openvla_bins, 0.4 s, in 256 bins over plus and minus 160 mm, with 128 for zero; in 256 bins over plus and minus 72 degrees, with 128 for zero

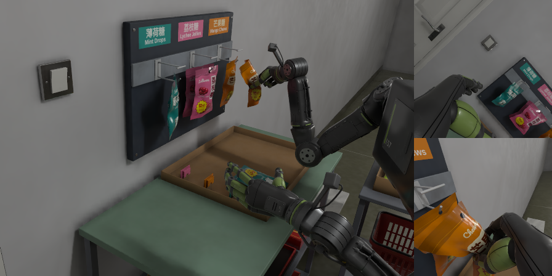R 181 -208 1406, -71 46 53, 30 -49 82, 12, tips 15 30 125, 15 70 126, 7 44 72, -10 41 64, -22 39 57. L 111 74 842, -14 -44 89, 98 9 19, 96, tips 15 12 123, 21 -106 124, 4 -106 125, -13 -107 122, -28 -104 102. Base. Camera 699, 6 -91 -41

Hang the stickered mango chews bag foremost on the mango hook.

100 114 127 119 133 138 27 128 128 128 128 128 128 128 128 128 128 128 128 128 128 128 128 128 128 128 128 128 255 128 128 128 128 128 128 128 128 128 128 128 128 128 128 128 128 128 128
